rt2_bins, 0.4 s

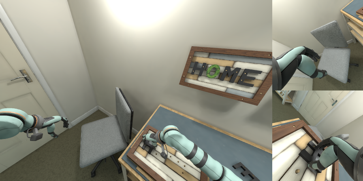R 431 -80 37, 1 0 -100, 59 81 1, 51, tips 13 8 104, 17 72 105, 4 72 104. L 412 370 207, 0 0 -100, -98 18 0, 41, tips 13 -12 105, 18 -66 105, 3 -66 106. Base. Head 0 27. Camera 133 2 621, 84 0 -54, 0 -100 0

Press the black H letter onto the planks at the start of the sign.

0 128 128 132 128 128 128 139 128 128 128 128 128 128 128 128 128 128 128 128 128 128 128 123 128 128 128 128 128 128 128 128 128 128 128 128 128 128
